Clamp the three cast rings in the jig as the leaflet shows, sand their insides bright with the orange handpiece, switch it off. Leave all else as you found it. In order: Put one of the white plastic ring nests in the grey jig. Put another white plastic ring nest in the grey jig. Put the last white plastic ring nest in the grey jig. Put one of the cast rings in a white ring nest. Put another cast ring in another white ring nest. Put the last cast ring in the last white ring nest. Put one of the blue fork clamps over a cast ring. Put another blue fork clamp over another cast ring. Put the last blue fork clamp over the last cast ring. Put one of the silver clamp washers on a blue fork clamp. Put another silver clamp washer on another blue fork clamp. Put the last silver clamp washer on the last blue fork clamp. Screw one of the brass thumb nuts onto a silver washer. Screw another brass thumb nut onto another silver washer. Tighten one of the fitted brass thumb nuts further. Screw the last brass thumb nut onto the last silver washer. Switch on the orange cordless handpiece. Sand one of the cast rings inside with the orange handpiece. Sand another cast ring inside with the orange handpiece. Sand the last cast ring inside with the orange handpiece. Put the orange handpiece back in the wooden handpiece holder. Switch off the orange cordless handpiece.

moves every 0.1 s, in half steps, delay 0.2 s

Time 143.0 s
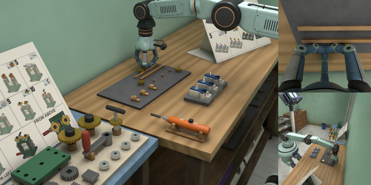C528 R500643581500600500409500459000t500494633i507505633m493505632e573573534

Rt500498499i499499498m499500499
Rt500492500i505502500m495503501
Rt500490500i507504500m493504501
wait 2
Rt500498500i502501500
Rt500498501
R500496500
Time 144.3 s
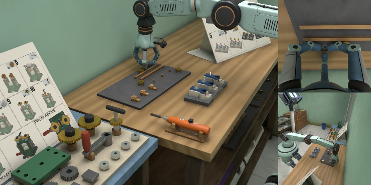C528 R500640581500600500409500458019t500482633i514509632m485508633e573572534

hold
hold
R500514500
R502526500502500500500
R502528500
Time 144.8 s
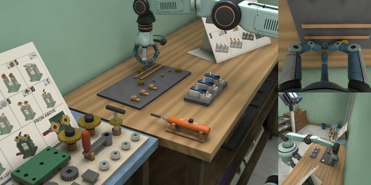C528 R500638581500600500409500459018t500483633i514509632m485508633e573572534

R500518498
R498510500
hold
hold
Rt500505500i496498500m504498500
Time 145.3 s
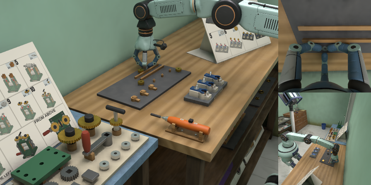C528 R500643581500600501409501459018t500483633i514509632m485508633e573572534

hold
Rt500505500i496497500m504498500
Rt500499500i497497500m504497500
Ri497498501m500500499
Ri496498501m500500499
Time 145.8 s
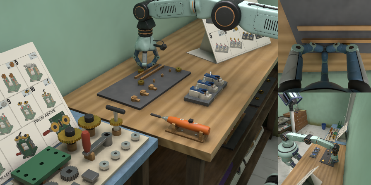C528 R500643581500600501409501458010t500487633i511507632m488507633e573572534

Ri496498501
Ri496498501
Rt500501500i500500499m502499499
Rt500504499i498499498m505497497
Ri498499498m506497497
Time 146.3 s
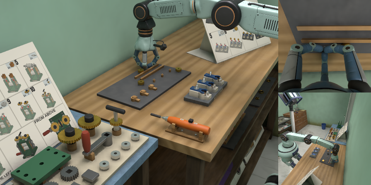C528 R500643581500600501409500458007t500486632i506503632m488507633e573572534

Rt500502499i499499499m503498498
Rt500502499i499499499m503498499
Ri499499500
Rt500499501i499500502m499501501
Rt500500501i501501501m499500500
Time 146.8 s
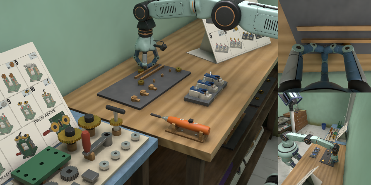C528 R500644581500600501409501459002t500489632i504502631m491505631e573572534

Rt500499500i503502501m499501500
R500502500t500497500i507505501m497502500
Rt500495500i509506501m495503500
Rt500495501i509505502
Rt500495501i508504502
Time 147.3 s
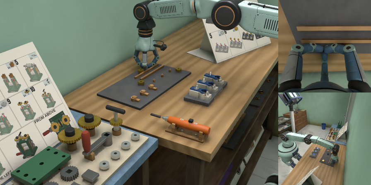C528 R500644581500600501409500459007t500487632i508504631m489506632e573572534

Ri506503502m499501501
Rt500496501
R502500500i505502501
R502488498
R502476498i504501501
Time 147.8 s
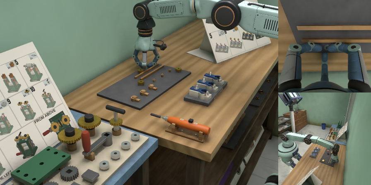C528 R500643581500600501409501458018t500483632i514509632m485509633e573572534

R500474500t500500501i500500501
R500482502498500502500t500502500i497499500
R500492502
R500496500i498499499
hold
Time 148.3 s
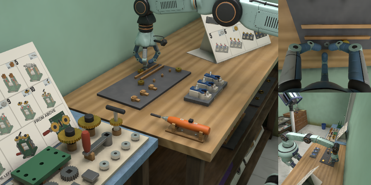C528 R500638581499600500409499458020t500482633i517510633m485509633e573569534

Ri499499500
R500498500t500494500i505502500m495503500
R500488500t500484501i515509504m484509503
R500476502502502500500t500481508i519511512m480511512
R505472510512516497500t500481513i515509512
R510476517524530496500i510506508m490506508
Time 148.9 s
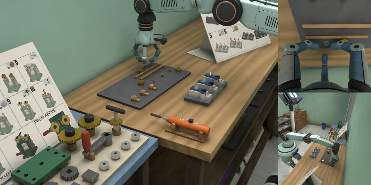C528 R500636581500600500409500459040t500472634i524514635m476514635e573568534

R510484519524530496500t500494505
R508490515517524494500m498501502
R503496510510514495500
hold
R500500500502500500500
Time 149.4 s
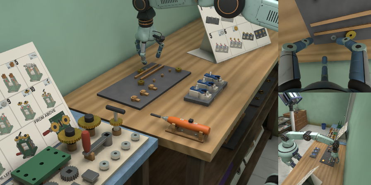C528 R502632585505599515403508479071t500457647i537522646m462522646e573561531

hold
hold
R500516498
R502532498
R502532498498500500500
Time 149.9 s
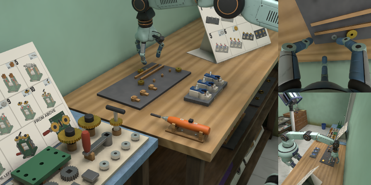C528 R502632586506598517402509481071t500456647i537522646m462522647e573561531

R500520500
R503510508
R505504514
R506500517
R506498515
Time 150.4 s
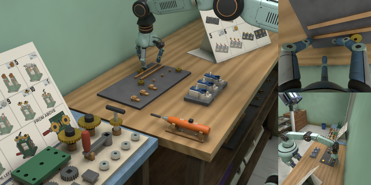C528 R503638587506599516402509481071t500456647i537522646m462522647e573563531

R503488510
R500480502
R500484498
hold
hold
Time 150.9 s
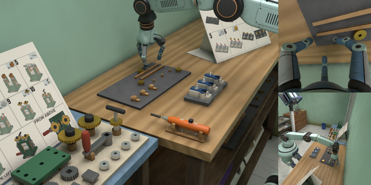C528 R504635589506599516402509481071t500456647i537522646m462522647e573564533

hold
R492500485490486503500t500507494i490494487m510494486
R487502471481472506500t500511489
R487512467479468506500t500511488i491495490m509495489
R487524473480472504500t500509492i492495496m509495496
R492518485488484501500i492495499m509495499
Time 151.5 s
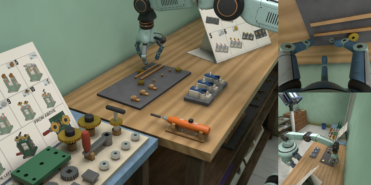C528 R502635585502600510405505471053t500464641i529517636m471517636e574563533

Rt500504498i490494499m510494499
Rt500504500i495497500m505497500
Rt500505500i495497500m504498500
R498502500t500507500
R498512500498502500500t500505500m502499500
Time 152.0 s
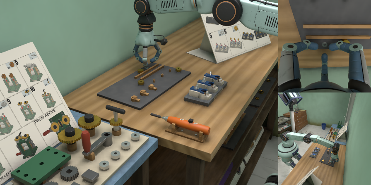C528 R501638582500600501409500458028t500474632i517510633m483510632e573568534

R500524500t500504500
R500528500t500500499i498499499m502499499
R500522500t500502498i496498497m505497497
R500512500t500502500i501500500m500500501
Ri502501501m499501501
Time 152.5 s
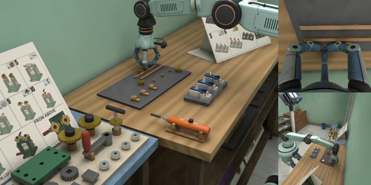C528 R501642582500600500409500459019t500481632i514508633m485508632e573571534

hold
Rt500503501i497499500m503498500
Rt500505501i496498500m504497500
Rm504497500
Rt500505500i496498500m504498500
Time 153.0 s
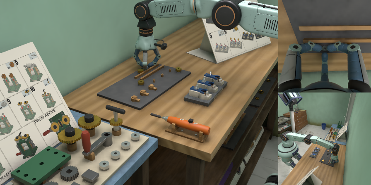C528 R501643582500600500409500459016t500484632i514508632m487508633e573572534

Rt500504500i496498500m504498500
Rt500504500i496498500m504498500
Rt500498500i496497500m504498500
Ri496497500m504498500
R500504500t500502500i499499499m502499499
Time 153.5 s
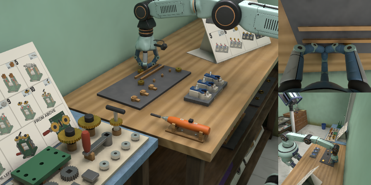C528 R501643581500600500409500459001t500491632i508505632m493504632e573572534

Rt500506498i496498496m504498496
hold
hold
Rm505498497
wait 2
Rt500503498i496498497m504498497
Rt500499499i500500498m500500498
Rt500494500i505503500m495503500
Rt500492501i508504501m492505501
Rt500492502i507504502
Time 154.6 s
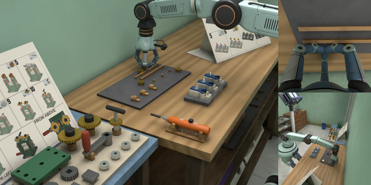C528 R501643582500600500409500459000t500492632i507504632m493504632e573571534

Rt500493501i505503501m495503501
Rt500494501i504502501
Rt500494502
R502498500
R502486500
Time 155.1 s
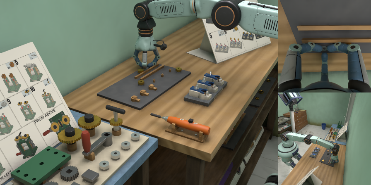C528 R500643582500600500409500459017t500484631i514509632m485508633e573572534

R502476500t500497502
R500474500t500501500i499500500
R498482500t500503499
R498492500t500503499
R500498500
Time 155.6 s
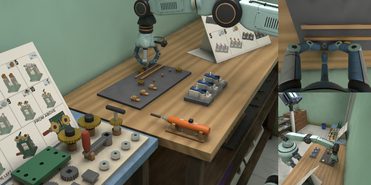C528 R501639581500600500409500459021t500480634i516509633m485509633e573569534

hold
hold
R500514500
R502526500
R502526500
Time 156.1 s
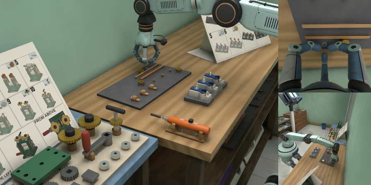C528 R501638581500600500409500459019t500482633i515509633m485509633e573569534

R500518500
R500512500
hold
Ri500499500
Rt500504501i496497500m504497500
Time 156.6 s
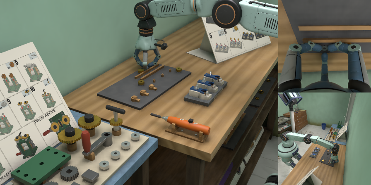C528 R501643582500600500409500459019t500483632i515509633m485509633e573571534

hold
Rt500505500i496497500m505498500
Rt500504500i496497500m505498500
Rt500504500i496497500m505498500
Rt500499500i496498500m500500499
Ri496498500
